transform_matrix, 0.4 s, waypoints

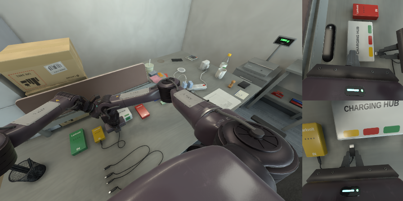R 507 -28 34, 17 0 -99, 0 -100 0, 15. L 636 -16 81, -3 -57 -82, -100 6 0, 0. Base. Camera 125 -43 666, 57 -37 -74, -54 -84 0
right matrix: 0.985 -0.005 0.171 0.507 -0.004 -1.000 -0.002 -0.028 0.171 0.002 -0.985 0.034; gripper: 0.015
left matrix: -0.044 -0.998 -0.033 0.636 -0.817 0.055 -0.573 -0.016 0.574 0.002 -0.819 0.081; gripper: 0.000
base: 0.000 0.000 0.000

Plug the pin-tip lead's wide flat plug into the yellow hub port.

right matrix: 0.985 -0.002 0.171 0.510 -0.002 -1.000 0.001 -0.027 0.171 -0.002 -0.985 0.034; gripper: 0.000
left matrix: -0.049 -0.998 -0.026 0.636 -0.818 0.055 -0.572 -0.016 0.572 -0.007 -0.820 0.079
